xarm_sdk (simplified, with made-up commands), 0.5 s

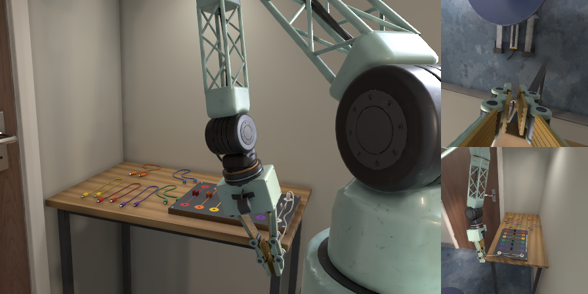R 259 -372 760, -30 -16 -94, 95 -5 -30, 9. Base. Camera 85 531 1284, 32 -91 -25, -94 -34 3
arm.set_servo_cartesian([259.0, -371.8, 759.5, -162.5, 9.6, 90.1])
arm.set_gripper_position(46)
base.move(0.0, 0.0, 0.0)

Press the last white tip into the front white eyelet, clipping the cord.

arm.set_servo_cartesian([275.2, -332.7, 817.3, -158.4, 5.5, 90.9])
arm.set_gripper_position(2)
base.move(0.0, -0.2, 0.0)
